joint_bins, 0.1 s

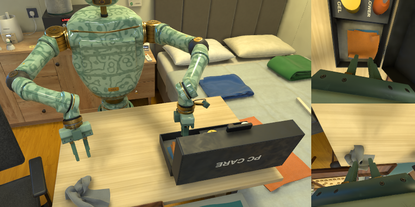R joints 85 31 -79 85 -144 84 15, 647 -149 115, 42 11 -90, -25 97 0, 31. L joints 104 34 -103 69 -113 89 -90, 634 258 126, 11 0 -99, 98 -14 11, 29. Torso joints 272. Base. Camera 1301 -11 811, -79 17 -59, 21 98 0

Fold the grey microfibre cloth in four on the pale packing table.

128 125 128 123 128 126 127 72 127 132 131 134 131 127 130 66 128 128 128 128
